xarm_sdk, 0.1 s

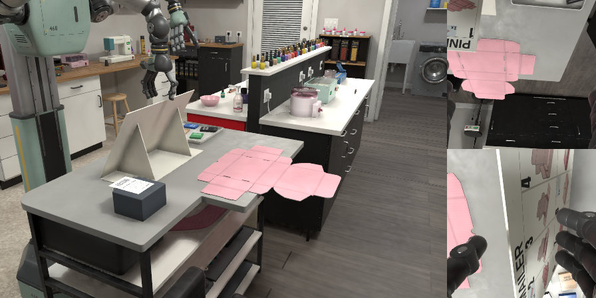R 597 -9 285, -1 -1 -100, -100 -1 1, 66, tips 0 -43 145, 23 41 147, 0 41 147, -23 41 147. L 524 300 426, 38 0 -92, 0 100 0, 126, tips 0 76 145, 23 -74 147, 0 -74 147, -23 -74 147. Base. Camera 1394 -1099 588, -42 84 -36, 89 45 1
right.set_servo_cartesian([596.5, -9.3, 285.3, 179.6, -0.3, -89.1])
right.set_gripper_position(445)
right.move_thumb(0.0, -43.0, 145.2)
right.move_index(23.0, 40.7, 146.6)
right.move_middle(0.0, 40.7, 146.6)
right.move_ring(-23.0, 40.7, 146.6)
left.set_servo_cartesian([523.8, 299.9, 425.6, -179.8, 22.4, 179.9])
left.set_gripper_position(850)
left.move_thumb(0.0, 75.7, 144.9)
left.move_index(23.0, -74.1, 146.5)
left.move_middle(0.0, -74.1, 146.5)
left.move_ring(-23.0, -74.1, 146.5)
base.move(0.0, 0.0, 0.0)

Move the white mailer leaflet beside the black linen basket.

right.set_servo_cartesian([598.0, -8.1, 262.0, 179.7, -0.3, -89.2])
right.set_gripper_position(446)
right.move_thumb(0.0, -43.2, 145.4)
right.move_index(23.0, 41.1, 147.0)
right.move_middle(0.0, 41.1, 147.0)
right.move_ring(-23.0, 41.2, 147.0)
left.set_servo_cartesian([524.3, 299.9, 425.4, -179.8, 22.3, 179.8])
base.move(0.0, 0.1, 0.0)
